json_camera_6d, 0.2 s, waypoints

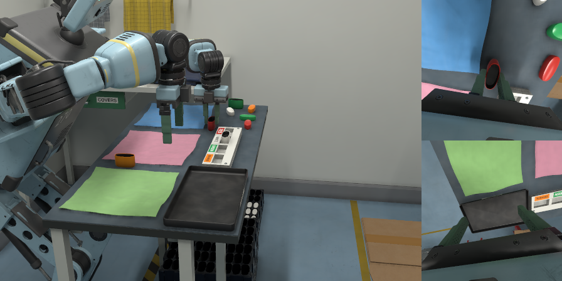R -92 -27 1270, 2 93 38, 18 -37 91, 110. L 3 -71 1785, 2 92 38, 98 7 -21, 26. Base. Camera 642, -2 -93 -38
{"right": {"position": [-0.092, -0.027, 1.270], "rotation": [-0.984, -0.052, 0.169, 0.176, -0.374, 0.910], "gripper": 0.110}, "left": {"position": [0.003, -0.071, 1.785], "rotation": [0.219, -0.377, 0.900, 0.975, 0.069, -0.209], "gripper": 0.026}, "base": [0.000, 0.000, 0.000]}

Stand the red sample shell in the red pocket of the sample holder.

{"right": {"position": [-0.092, -0.027, 1.270], "rotation": [-0.984, -0.052, 0.169, 0.176, -0.374, 0.911], "gripper": 0.110}, "left": {"position": [0.003, -0.084, 1.778], "rotation": [0.219, -0.369, 0.903, 0.976, 0.077, -0.205], "gripper": 0.023}, "base": [0.000, 0.000, 0.000]}
